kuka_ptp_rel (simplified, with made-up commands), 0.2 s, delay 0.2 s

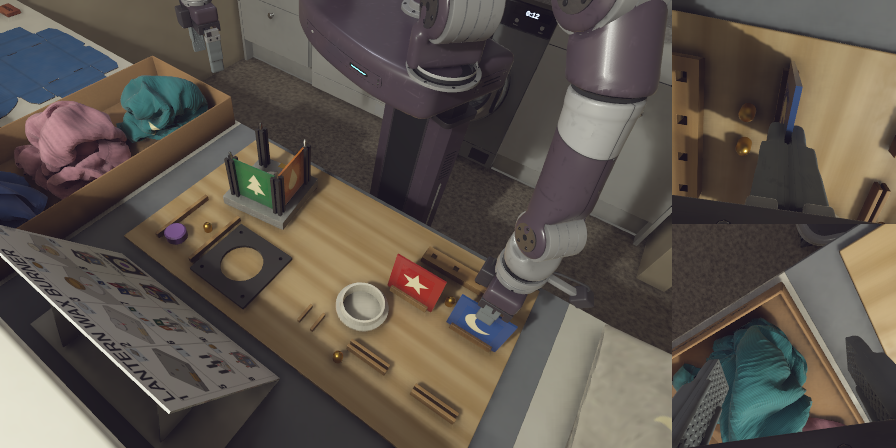R joints 21 22 23 127 0 9 -21, 313 -287 206, 0 0 -100, 0 100 0, 94. L joints 70 34 45 88 0 14 -140, 178 513 104, 0 -1 -100, 94 34 -1, 3. Torso joints 812. Base. Camera 595 617 720, -39 -50 -78, -83 56 6

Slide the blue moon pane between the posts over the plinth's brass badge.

L: PTP_REL {A1 -0.24, A2 -5.20, A3 -1.20, A4 3.47, A5 -0.04, A6 2.93, A7 0.27}
L: GRIP(0.0)
